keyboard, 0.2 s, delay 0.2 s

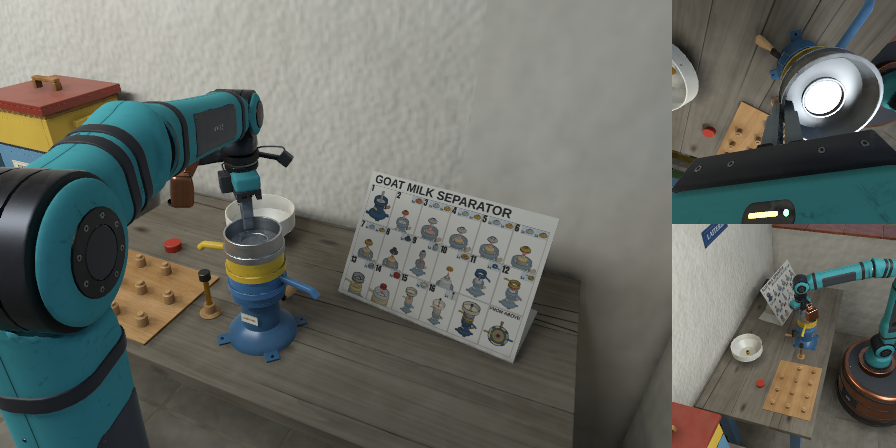R -180 486 850, 0 100 0, 34 0 -94, 4. Camera 724, 0 50 87, 100 0 0

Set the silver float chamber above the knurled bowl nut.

> x4
